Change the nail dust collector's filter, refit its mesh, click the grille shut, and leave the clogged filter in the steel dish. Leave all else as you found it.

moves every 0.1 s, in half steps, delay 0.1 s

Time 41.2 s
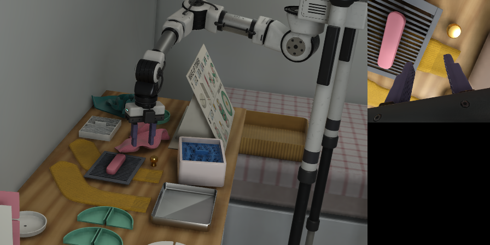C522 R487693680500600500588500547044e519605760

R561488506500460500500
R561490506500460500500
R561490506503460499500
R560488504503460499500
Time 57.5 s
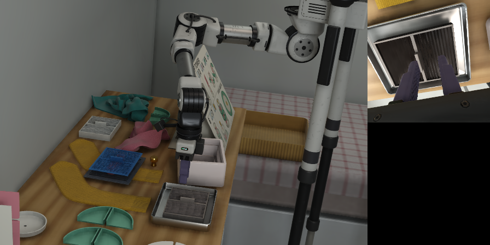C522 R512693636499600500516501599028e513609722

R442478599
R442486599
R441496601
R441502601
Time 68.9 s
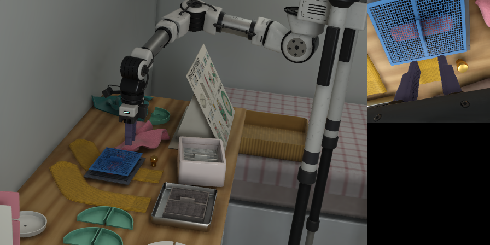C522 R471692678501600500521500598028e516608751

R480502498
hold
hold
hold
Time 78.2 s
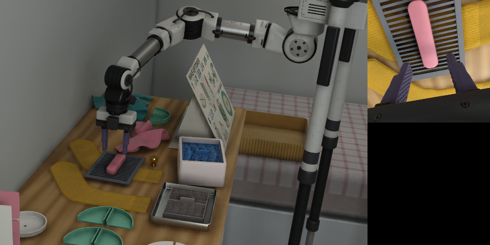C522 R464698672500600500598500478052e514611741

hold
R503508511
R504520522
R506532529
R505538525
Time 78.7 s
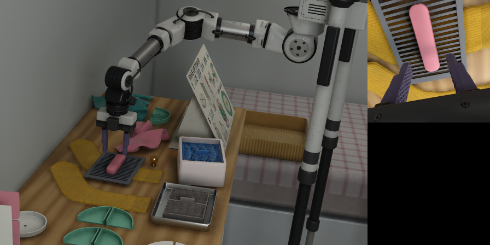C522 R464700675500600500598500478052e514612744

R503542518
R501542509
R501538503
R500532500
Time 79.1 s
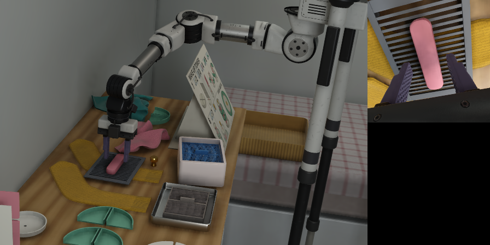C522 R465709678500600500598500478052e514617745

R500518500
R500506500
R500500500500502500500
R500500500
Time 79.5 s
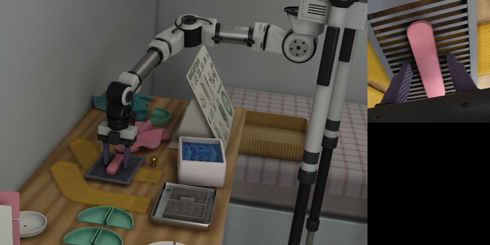C522 R465712678500600500598500478052e514618745

hold
R500500500500500500460
R500500500500500500460
R500500500500500500460
hold
R500500500500500500460
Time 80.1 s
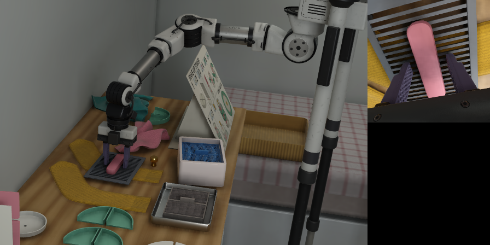C522 R465712678500600500597500478038e514618745

R500500500500500500469
R500496500
R500478500
R500456500
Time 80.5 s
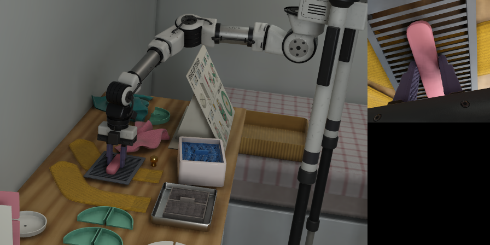C522 R465712678500600500597500478029e514617745

R504434499500498500500
R513422500500496500500
R537428503500492500500
R565446508500492500500
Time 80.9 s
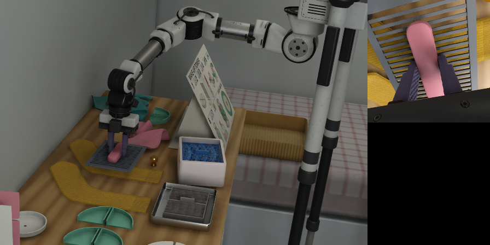C522 R467698678500600500598500480029e516608749

R592464508501490498500
R605476508501490498500
R610482509501490498500
R612482510501492498500e521458534
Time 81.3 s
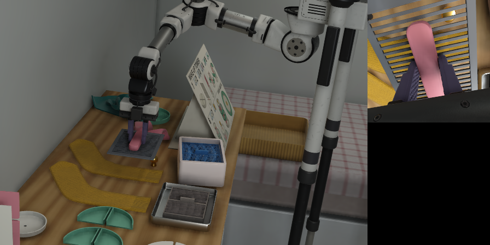C522 R486691680499600500599501487029e520599758

R614482511501492498500
R613482508500490500500
R613482508500490500500
R610484509501490498500
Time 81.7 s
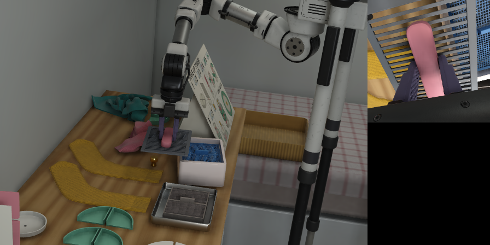C522 R509687681499600500600501493029e524591763

R600490508501492498500e508506521
R584498507501492498500e501524517
R555514505499494497500e497526510
R529528503501496498500
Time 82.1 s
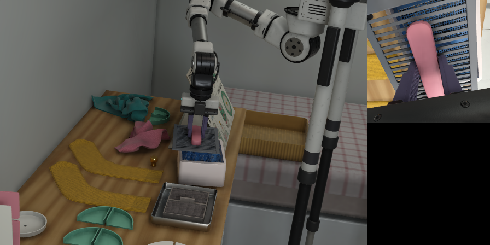C522 R528685683500600500600500499029e525593766

R512524502500498500500
R504508499500498500500
hold
hold
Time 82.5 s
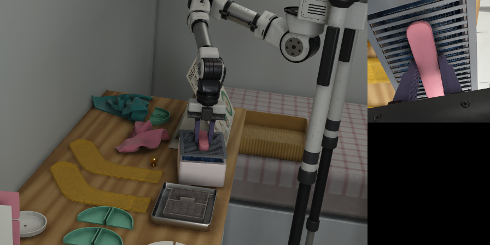C522 R530689683500600500600500501029e524595765

R498508499
R498516499
R500520500
R500518500
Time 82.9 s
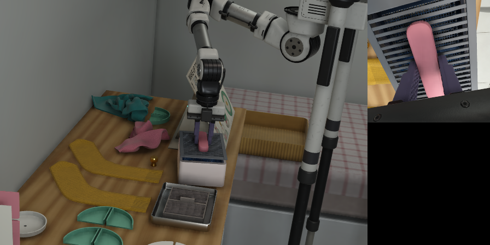C522 R530691683500600500600500501029e523596765

R500518500
R500516500
R500516500
R500522500
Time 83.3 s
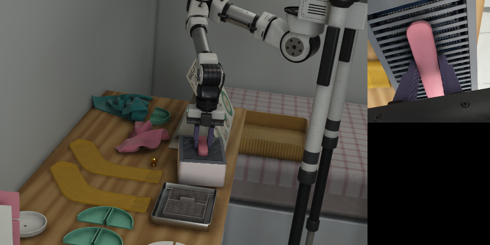C522 R530694683500600500600500501029e523598765

hold
hold
hold
R501514498
R501508498
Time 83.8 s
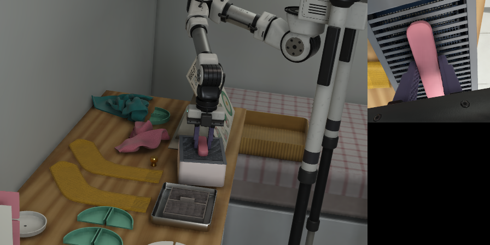C522 R530694683500600500600500501029e523598764

R501502498
R501496498
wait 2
R501496498498500499531
hold
R501498498
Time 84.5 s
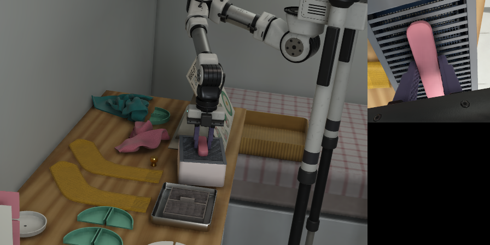C522 R530694683500600500600500501029e523598765

hold
hold
hold
R500498500
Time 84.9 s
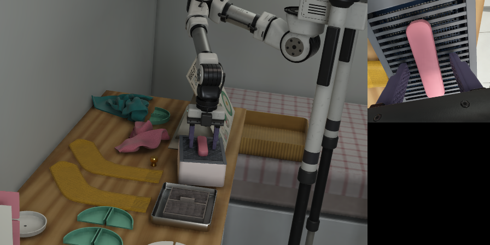C522 R530694683500600500600500501060e523598765

R500482500
R500460500
R504432501
R510412503
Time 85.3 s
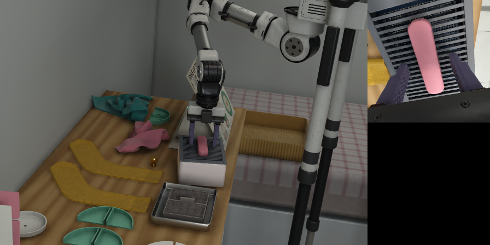C522 R530688683500600499600500501060e525593766

R520406504e521482527
R528412505e517494526
R526432504
R520452504
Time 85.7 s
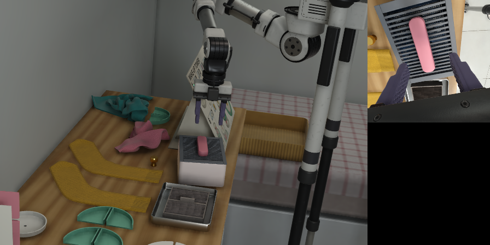C522 R534669684500600499600500501060e529588771

R510476501
R504492501
R500500500
hold
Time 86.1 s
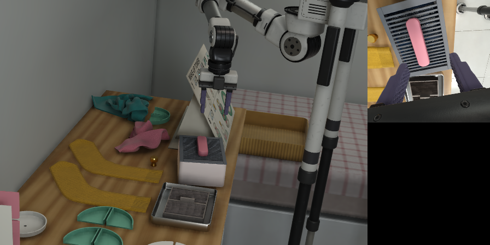C522 R536665684500600500600500501060e530587772

hold
hold
hold
hold
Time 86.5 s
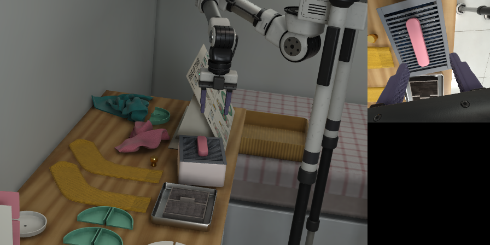C522 R536665684500600500600500501060e530587772

hold
hold
hold
hold
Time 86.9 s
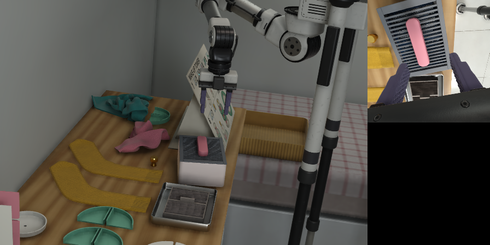C522 R536665684500600500600500501060e530587772

done
